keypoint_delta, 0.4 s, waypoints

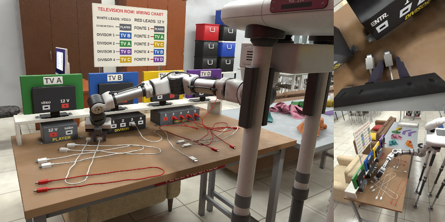R -304 451 1219, -9 86 50, 99 1 16, 35. Base. Camera 467, 1 25 97, 100 -3 0

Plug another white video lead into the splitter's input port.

R500501501534501504466501493 B500500500
